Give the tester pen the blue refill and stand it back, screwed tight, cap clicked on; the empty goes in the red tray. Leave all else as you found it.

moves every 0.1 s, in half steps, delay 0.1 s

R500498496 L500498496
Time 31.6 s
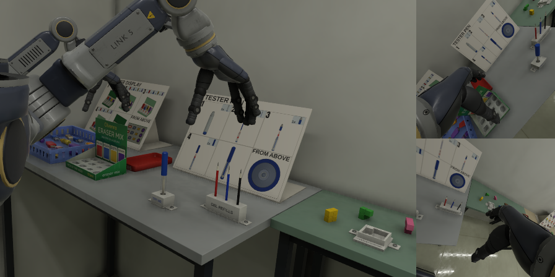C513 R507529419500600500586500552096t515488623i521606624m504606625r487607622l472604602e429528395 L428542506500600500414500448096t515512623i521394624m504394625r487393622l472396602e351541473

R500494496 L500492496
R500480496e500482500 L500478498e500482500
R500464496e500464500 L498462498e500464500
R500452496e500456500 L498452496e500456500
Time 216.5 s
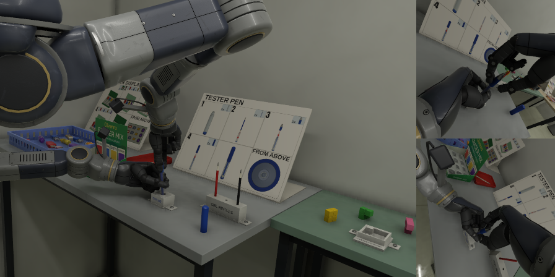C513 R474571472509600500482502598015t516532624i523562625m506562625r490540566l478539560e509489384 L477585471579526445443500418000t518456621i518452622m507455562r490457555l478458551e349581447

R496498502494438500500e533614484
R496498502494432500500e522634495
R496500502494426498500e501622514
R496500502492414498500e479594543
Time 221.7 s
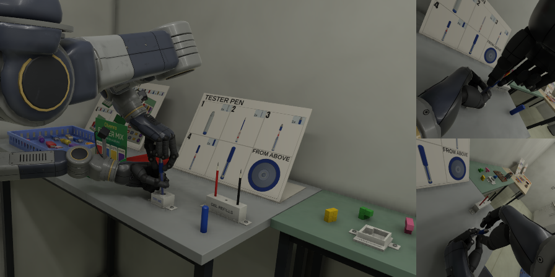C513 R474571473508600501599492492015t515532624i524562625m506562625r490541566l479539559e486496415 L477585471579526445443500418000t518456621i518451622m507455562r490457555l478458551e349581448

R494498500490392499500e560460438
R494498498490394501500
R494500498490394501500e561474422
R494500500492394500500e557482418
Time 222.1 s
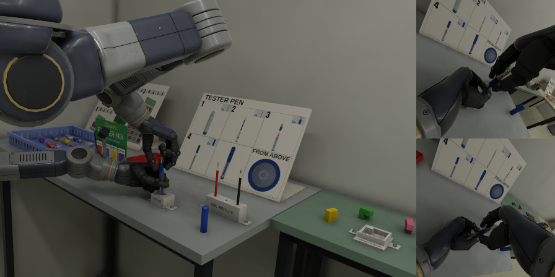C513 R474571473509600500580493560015t515532624i524562625m506562625r490541566l479539559e496490404 L477585471579526445443500418000t518456621i518451622m507455562r490457555l478458551e349581448

R496498502492404500500
R496498502494418500500e529486444
R496498502494426500500e516482459
R496498502494434500500
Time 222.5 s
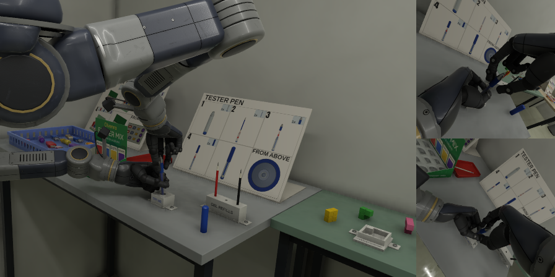C513 R474572472509600500513499599015t515532624i524562625m506562625r490541566l479539559e505485387 L477585471579526445443500418000t518456621i518451622m507455562r490457555l478458551e349581448

R498498504496440500500
R498498504496444500500
R496498504494442500500e535582476
R494498504494436500500e533622482
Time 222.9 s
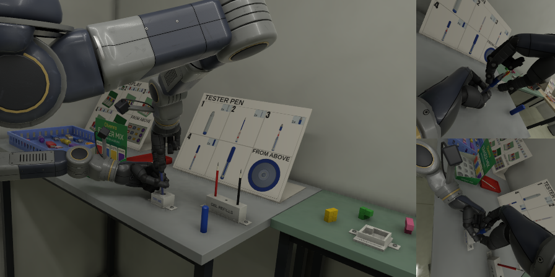C513 R474571473509600500469502595015t515532624i524562625m506562625r490541566l479539559e511495382 L477585471579526445443500418000t518456621i518451623m507455562r490457555l478458551e349581448

R496498502494428500500e518632499
R496498502494424498500e495624518
R496500502492412498500
R496502502490398499500
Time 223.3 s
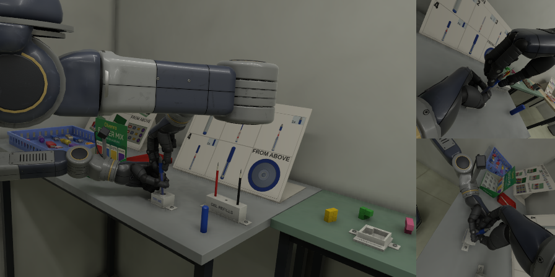C513 R474571473508600500424506565015t515532624i524562625m506562625r490541566l479539559e511519386 L477585471580526445443500418000t518456621i518451623m507455562r490457555l478458551e349581448

R494500502492392498500
R492498502492398498500t500503500i499496500m500496500
R494496502494436498500t500504500
Rt500504500i500495500m500495500
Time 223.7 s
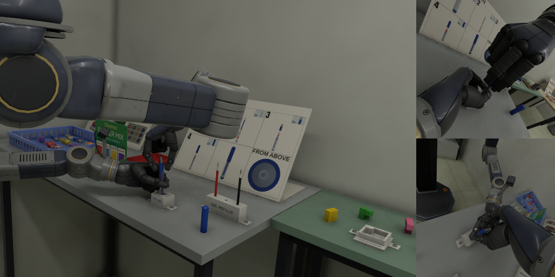C513 R474571473507600501400507496012t515533624i524560625m506560625r490541566l479539559e500520403 L477585471579526445443500418000t518456621i518451622m507455562r490457555l478458551e349581448

Rt500499500i500495500m500495500
Ri500495500m500495500
Ri500495500m500501500
R496500502500510498500t500502500i500499500m500498499e506494494
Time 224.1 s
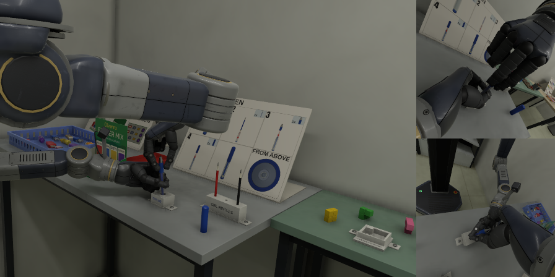C513 R474571473507600500401507493007t515533624i524555626m506556626r490541566l479539559e500520403 L477585471579526445443500418000t518456621i518451622m507455562r490457555l478458551e349581448

R498500500504548498500t501509498i499496498m500495497r500500499l500500499
R496500500508586498500t502515495i498494497m499491496r500500497l500500497e555510421
R496500498510602499500t502516495i498492497m499491496
R496498500510604499500i498492497m499490496r500500497l501501497e545492417
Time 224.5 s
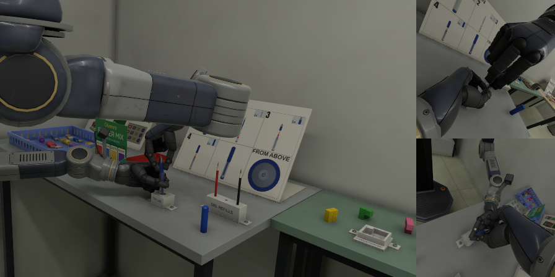C513 R474571473509600500404509526003t515536624i524554625m506556625r490541565l479539558e506520395 L477585471579526445443500418000t518456621i518451622m507455562r490457555l478458551e349581448

R494498500510594501500r500500497
R494498500508582502500t501513495m500489495l501501498e521468455
R494498500506576500500t501514495i498492497r500500497l500500498
R494500500506574500500
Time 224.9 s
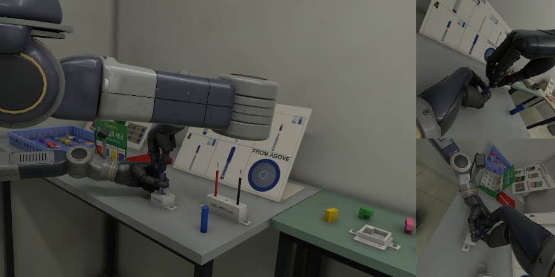C513 R474571473508600500449504586002t516538624i524554625m507556626r490540561l479541554e514514380 L477585471579526445443500418000t518456621i518451622m507455562r490457555l478458551e349581448

R494500498506574500500r500501497l500500498e500476502
R494500498506574500500
R494500500506578500500
R494500500508584500500m498488494r500501498l500501499
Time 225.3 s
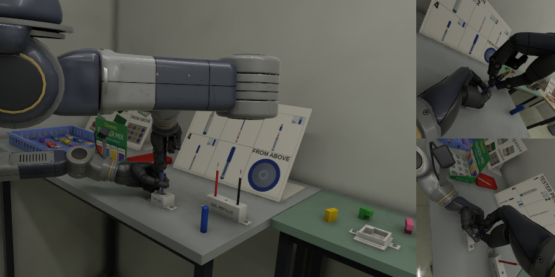C513 R474571473508600500502500600002t515537624i524553625m507556626r490541558l479540552e513510383 L477585471579526445443500418000t518456621i518451622m507455562r490457555l478458551e349581448

R494500500508592500500e468504566
R494500500508602500500 L481500521
R494498502508606498500e443510590
R494498502508608500500
